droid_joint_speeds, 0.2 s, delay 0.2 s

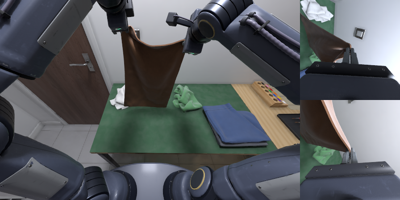R joints 33 9 80 83 -62 67 -36, 507 -142 1288, 84 0 -55, 54 -17 83, 3. L joints -52 15 -11 59 -42 76 128, 511 91 1340, 77 1 -63, 63 10 77, 3. Torso joints 451. Base. Head 0 49. Camera 50 -1 1462, 66 0 -75, 0 -100 0

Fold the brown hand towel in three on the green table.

[-0.72, 0.32, -0.23, -0.73, -0.19, 0.75, -0.60, 1.00, 0.06, -0.03, 0.01, 0.05, 0.06, 0.01, -0.24, 0.99, 0.000, 0.000, 0.000, 0.00, 0.00, 0.00]
